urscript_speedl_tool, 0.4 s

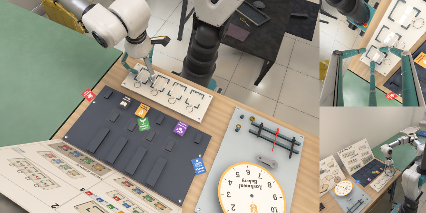R -29 621 503, 10 98 19, -45 21 -87, 49, tips 0 -31 200, 28 15 200, -28 15 200. Camera 644, 3 87 50, 100 -4 0

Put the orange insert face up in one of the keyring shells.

speedl(in_tool([0.006, 0.004, -0.033, -0.05, 0.00, 0.00]), a=5)
rq_move(183)
set_thumb([0.000, 0.000, 0.000])
set_index([0.000, 0.000, 0.000])
set_middle([0.002, 0.004, 0.001])
